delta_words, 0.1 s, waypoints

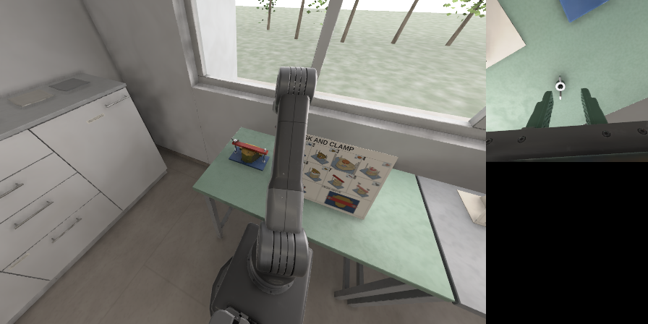R 247 626 757, 0 100 5, -68 -4 74, 40. Base. Camera 1564, 0 73 68, 100 0 0

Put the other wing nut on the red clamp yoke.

R right 19 down 34 tipnear 3 cw 5 B500500500
